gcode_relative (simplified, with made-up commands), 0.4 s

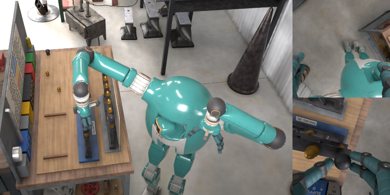R 371 -362 1148, 4 3 -100, 56 83 5, 28, tips 0 -22 145, 12 23 146, -12 22 146. L 276 208 1275, 0 0 -100, 0 -100 0, 126, tips 0 75 145, 12 -74 147, -12 -74 147. Base. Camera 1161 296 2446, -62 -27 -73, -45 89 6

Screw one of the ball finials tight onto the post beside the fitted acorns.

T1 G91 G1 X1.5 Y0.1 Z0.2 A-0.1 B0.5 C42.3 S28.9
